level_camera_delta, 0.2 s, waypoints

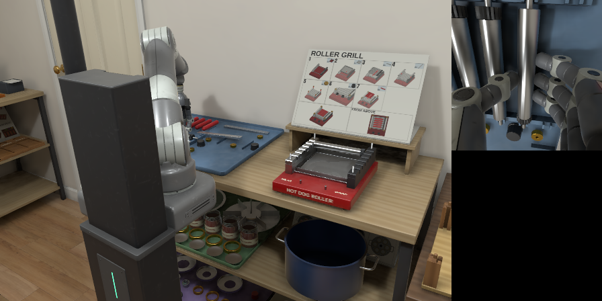R -239 585 1619, -6 99 -10, 56 12 82, 19, tips 0 -23 175, 30 19 178, 0 20 178, -30 20 178. Base. Camera 620, -2 39 92, 100 5 0

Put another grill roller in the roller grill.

R500500500500500500484t500522491i500486495m500487495r500487496
